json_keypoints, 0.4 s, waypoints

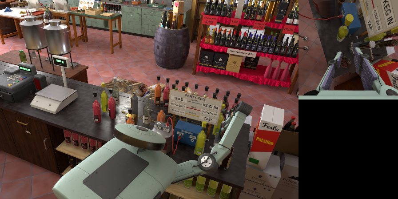R 746 -222 361, 28 37 -89, 96 -5 28, 34. Base. Camera -509 -514 1306, 69 49 -54, 60 -80 3
{"arm": {"points": [712.5, -266.2, 466.8, 720.3, -220.4, 352.9, 772.1, -223.1, 368.2]}, "base": [0.0, 0.0, 0.000]}

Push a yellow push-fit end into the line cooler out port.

{"arm": {"points": [712.6, -265.1, 467.1, 720.4, -219.4, 353.1, 772.2, -222.0, 368.5]}, "base": [6.5, 67.0, 0.020]}
